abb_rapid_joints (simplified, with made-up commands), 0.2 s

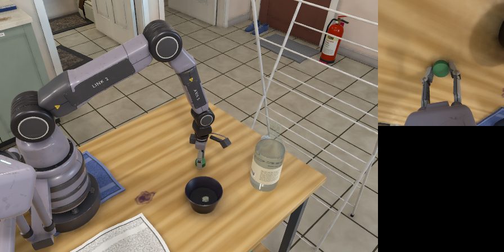R joints -1 63 99 1 18 -147, 445 6 18, -1 0 -100, -55 -84 0, 34. Camera 132 -708 826, 27 72 -64, 93 -36 0
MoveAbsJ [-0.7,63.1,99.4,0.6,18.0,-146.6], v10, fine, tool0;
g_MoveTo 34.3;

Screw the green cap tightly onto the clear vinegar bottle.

g_MoveTo 0.3;
